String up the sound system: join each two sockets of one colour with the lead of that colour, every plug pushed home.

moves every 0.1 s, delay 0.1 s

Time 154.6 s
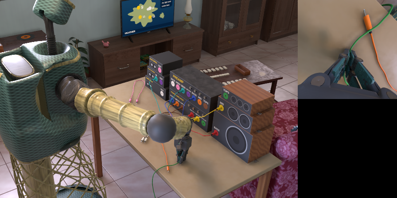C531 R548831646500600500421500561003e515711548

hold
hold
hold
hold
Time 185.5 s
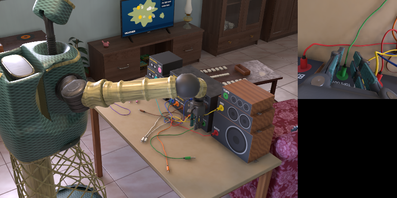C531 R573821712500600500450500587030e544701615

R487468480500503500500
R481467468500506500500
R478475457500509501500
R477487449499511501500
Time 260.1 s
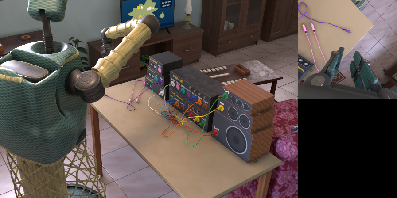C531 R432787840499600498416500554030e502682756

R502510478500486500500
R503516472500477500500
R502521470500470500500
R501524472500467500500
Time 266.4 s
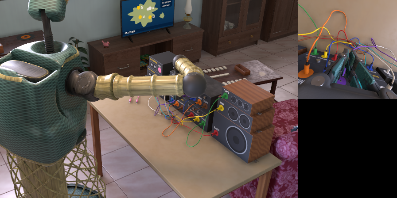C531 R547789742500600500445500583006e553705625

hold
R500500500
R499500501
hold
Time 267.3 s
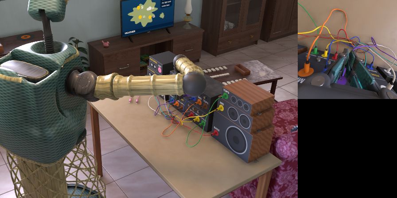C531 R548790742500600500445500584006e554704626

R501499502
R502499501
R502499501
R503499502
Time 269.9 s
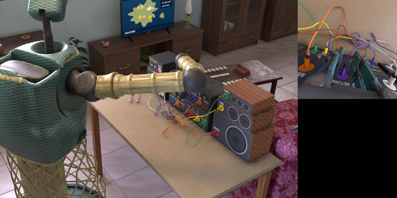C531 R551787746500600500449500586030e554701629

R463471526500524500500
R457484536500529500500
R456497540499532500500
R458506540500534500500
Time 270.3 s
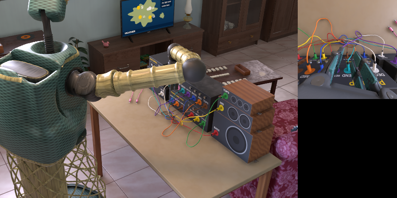C531 R537777755500600500480500598030e553691640

R462512538501535500500
R464517536501535500500
R465520535501534500500
R466522535501534500500
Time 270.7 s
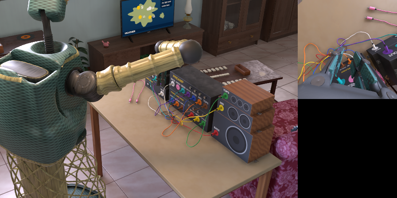C531 R520781772501600500532500595030e550680665

R468523534501534501500e490497553
R469526532501534501500e489500552
R470529532501535500500e486501553
R470531533501535500500
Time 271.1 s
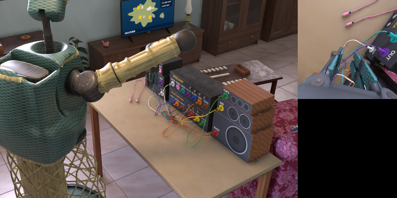C531 R505791786500600499574501567030e545677689

R469534533501534500500
R470538532501534500500
R471541531501532500500
R475542528501527500500
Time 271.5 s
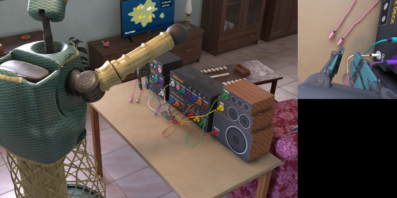C531 R492806800500600499598500521030e536679714

R480539522501521500500
R488531513501514500500
R494522507501507500500
R497513503
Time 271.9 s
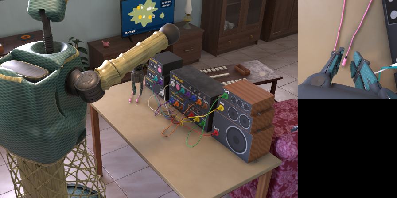C531 R483822810500600499599500488030e529686731

R499505501
hold
R500501500
hold
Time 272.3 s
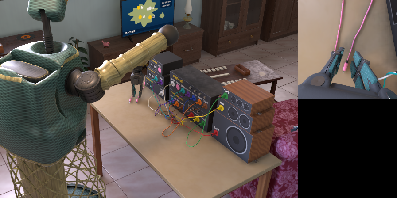C531 R482825810500600500599500486030e528688733

R500500500
hold
hold
hold
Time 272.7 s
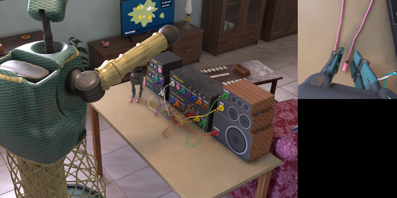C531 R482825810500600500599500487030e528688733

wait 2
R502504499500500500488
R505509499
R504512499
R501511500
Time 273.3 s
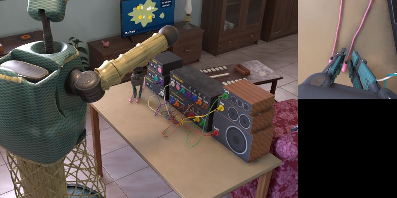C531 R483827810500600500599500487018e528690733

R500508500
R500504500
R500502500
hold
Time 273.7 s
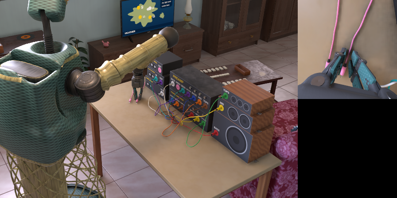C531 R484831810500600500599500487018e528692734

hold
R500501500500500500491
R500501500500500500491
R500501500500500500491
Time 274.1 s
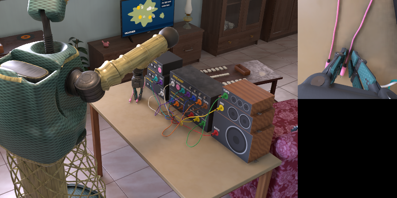C531 R484831810500600500599500487014e528692734

R499500500500500500492
hold
hold
R500492500500496500500
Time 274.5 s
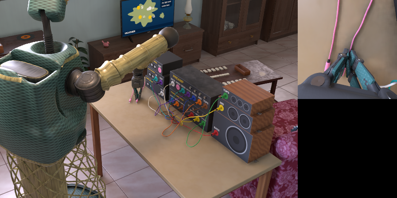C531 R484831810500600500599500487006e528692734

R500479500500488500500
R500467500500480500500
R499463499500473500500
R499464499499468500500
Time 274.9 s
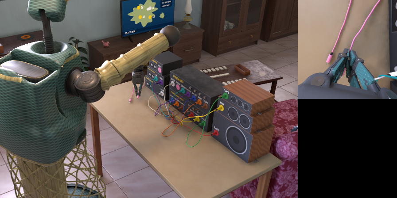C531 R484821810500600501600500509006e530688731

R500466499499466500500
R500468498499466500500
R499469498500466500500
R499470497500466500500
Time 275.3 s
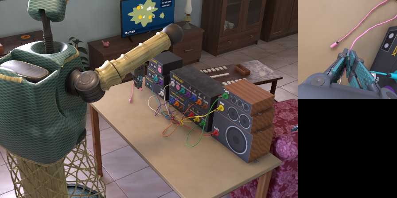C531 R484806809500600500582500557006e533683723

R500471497500466500500
R500472496499466500500
R500472495499466500500
R500472494499466501500
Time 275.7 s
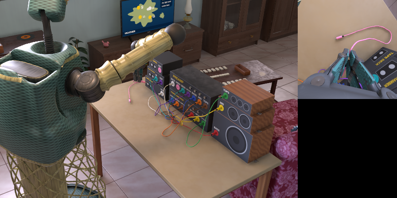C531 R484794808500600500543500590006e535680716

R501472491500466501500
R506474489500466500500
R512478487500466500500
R520486493499466500500
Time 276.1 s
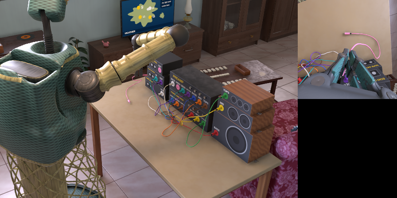C531 R486782803500600501493499600006e539678708

R528497502499468500500
R529503510500473500500
R527505513500480500500
R521502512500488499500
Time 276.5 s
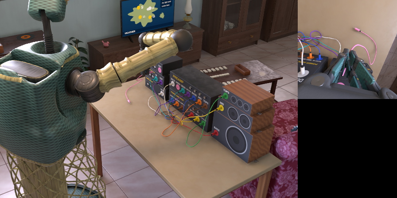C531 R498780805499600500451500587006e543683702

R515501509500495499500
R509500506
hold
hold
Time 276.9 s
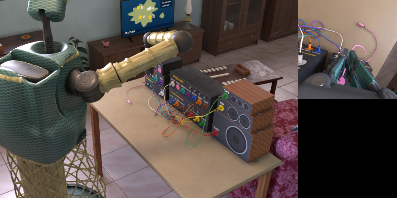C531 R504781808500600500445500583006e544685703

hold
hold
R499500501
hold
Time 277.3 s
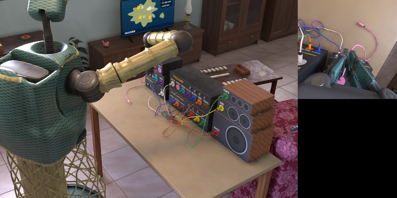C531 R503781808500600500445500583006e544685703

hold
R500499499
R501499500
R503499501
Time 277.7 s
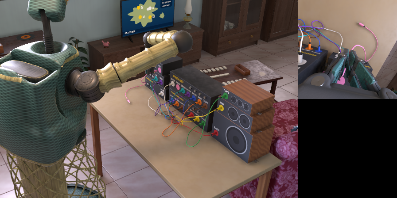C531 R504781808500600500445500583006e544685703

R505500502
R505500503
R505500503
R504499503
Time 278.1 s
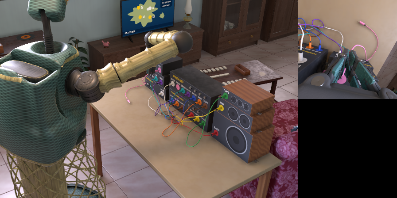C531 R506781809500600500445500584006e544685703

R503499502
R502500502
hold
hold
hold
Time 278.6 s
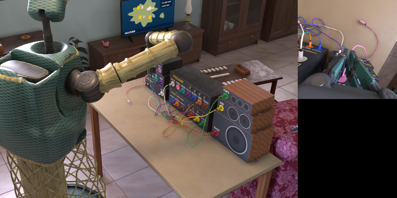C531 R506781810500600500445500584006e544686703

R504499503
R507499505
R508500505
R508500505
R508500505
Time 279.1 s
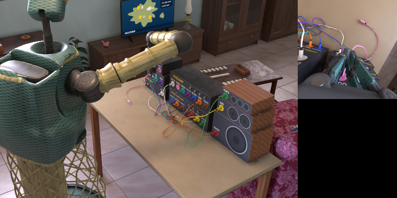C531 R508781811499600499445500583006e544686703

R506500504
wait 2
R506500504
hold
R503500502
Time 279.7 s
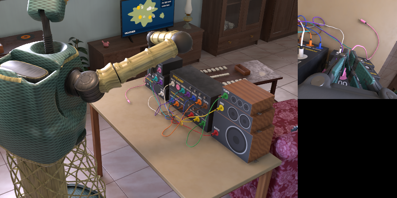C531 R509781811499600499445501583006e544686704

R500500500501500499518
R499500500501500499500
hold
hold
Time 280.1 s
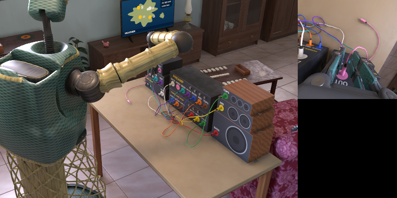C531 R509781811500600500445500583024e544686703

R499499500
R500495501
R500490501
R500490501
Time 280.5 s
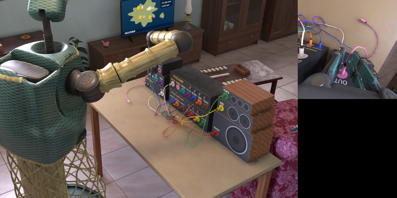C531 R509779811500600500445500583024e544686703

R500494500
hold
hold
R500500500
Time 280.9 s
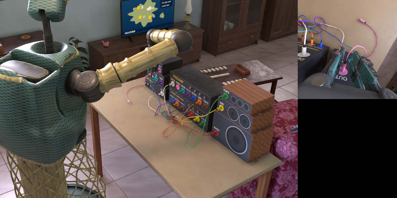C531 R509777811500600500445500583024e544684703

hold
R500498500
R500494500
R499489500
R499486500
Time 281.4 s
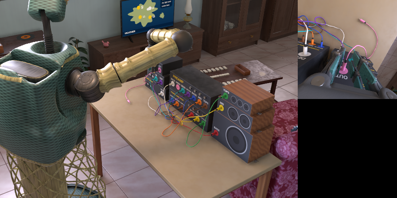C531 R509776811500600500445500583024e544684702

R499484500
R498478499
R495474497500501500506
R484483493500505500500
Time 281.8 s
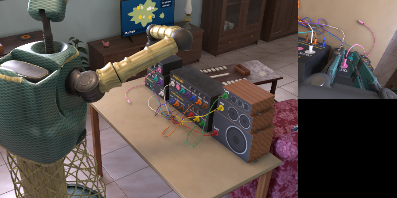C531 R508767811500600500445500583024e543681701

R472498489500512500500
R463517490500522500500
R459531493500531500500
R461538496500535500500
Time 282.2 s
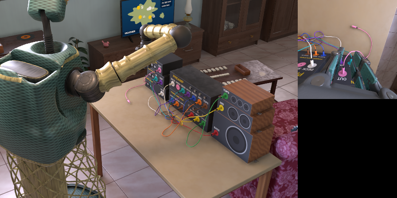C531 R496770807500600500467500595030e541677701

R466539498500536500500
R470538499500536500500
R473538500500537501500
R474539501500537501500
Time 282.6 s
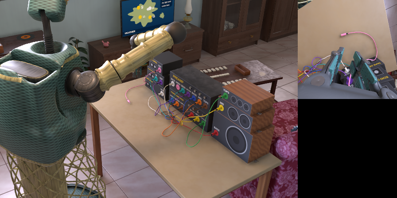C531 R481787806501600500521500598030e536676712

R474540502500537500500
R475542503501536500500
R476544503501536500500
R479546501500533500500
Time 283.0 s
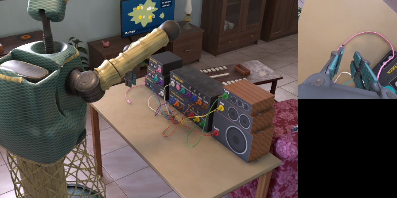C531 R470805807500600500569500572030e529679726

R482545501500528500500
R489536501501520500500
R494524500501511500500
R498512500501505500500
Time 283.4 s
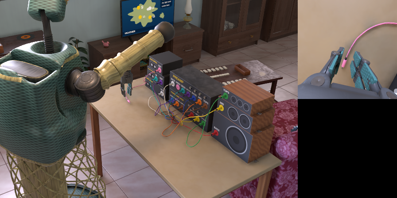C531 R464823808500600500591500542030e523686738

R499506500
R499502500500500500500
hold
hold
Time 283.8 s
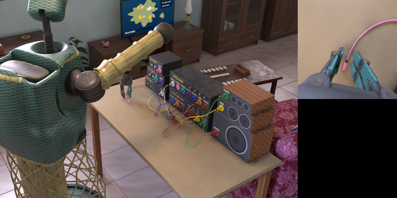C531 R463825807500600500592500540030e522688740

R501504501500500500488
R502510501
R501512501
R500510501
R499507500
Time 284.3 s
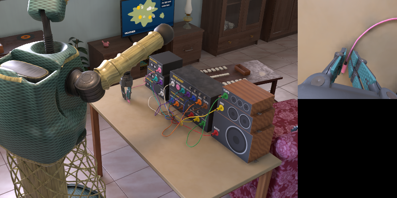C531 R464829808500600500592500540018e522690741

R499505499
hold
hold
hold
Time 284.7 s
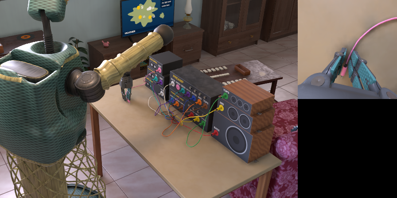C531 R464831808500600500592500540018e521691742

hold
R500501500500500500482
hold
hold
hold
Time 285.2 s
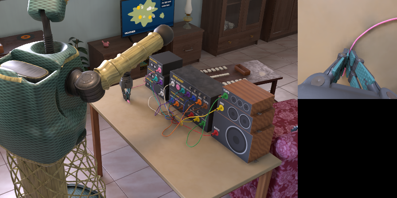C531 R464831808500600500592500540006e522691742

R500492500500498500500
R501477499500495500500
R504461496500489500500
R509448492500481500500
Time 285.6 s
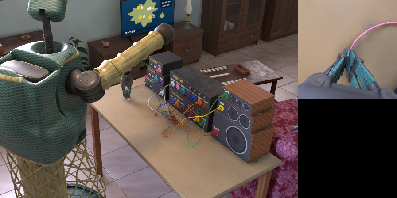C531 R464825807500600500589500545006e522689740

R515445486499475500500
R522446480499471500500
R529452474499468500500
R533458470499466500500
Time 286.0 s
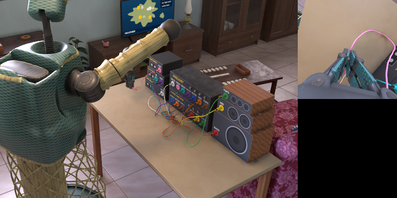C531 R472801800500600501565500576006e530677724

R537466466499465500500
R541473464499465500500
R545480462499465500500
R547487461499465500500
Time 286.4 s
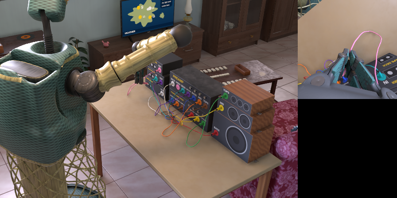C531 R489787786500600501518499598006e542675697

R549494461499466500500
R551499462499468500500
R551505465499471500500
R551510471499474499500
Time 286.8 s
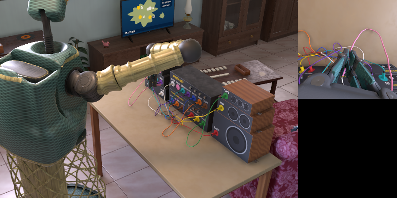C531 R510785769499600501469499595006e551682669

R546511481499480499500
R537510492499487499500
R528507502499493499500
R519504506
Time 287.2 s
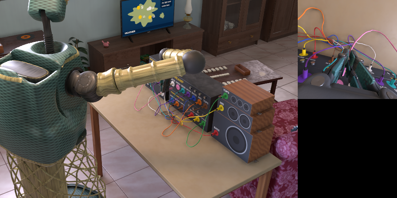C531 R528789763499600500446500584006e554690654

R510501506
hold
hold
hold
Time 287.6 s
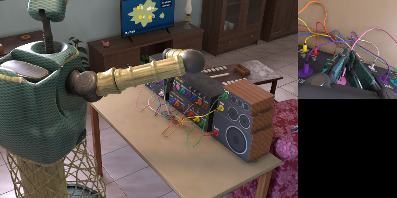C531 R533790765500600499445500583006e554691655

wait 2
R500499502500501500500
R501498503500503500500
R502498504
R503499503
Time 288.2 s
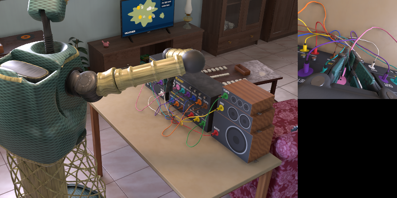C531 R533789765500600499447500585006e554690656

R504500503
R504500502
R502499501
hold
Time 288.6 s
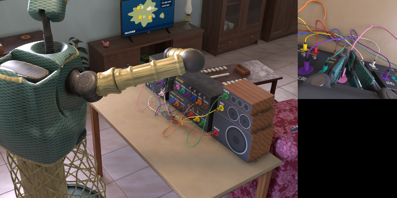C531 R534789767499600499447500585006e554690656

hold
R503500503
R506499505
R508499506
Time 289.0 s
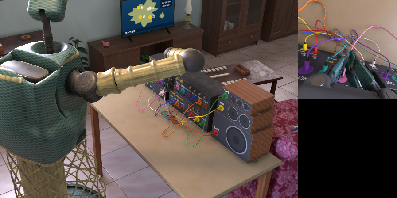C531 R535789767499600499447500585006e554690657

R508500505
R507500505
R506500505
hold
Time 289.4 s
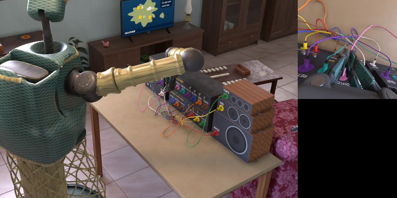C531 R536789768499600499447501585006e554690658

hold
R501499501
R499499500501500499524
hold
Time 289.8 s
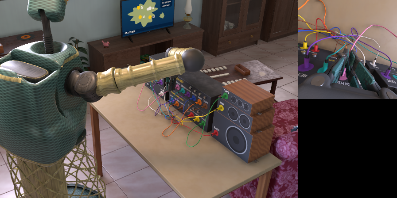C531 R536789768499600499447501585006e554690658

hold
R499500499
R499498498
R495488497
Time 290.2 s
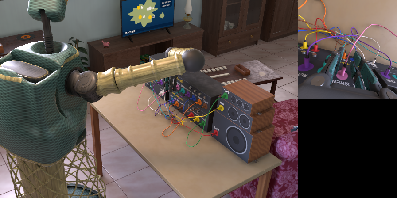C531 R536789768499600499447500585030e554690657

R488477493
R477469486e498496481
R466468479
R458473474
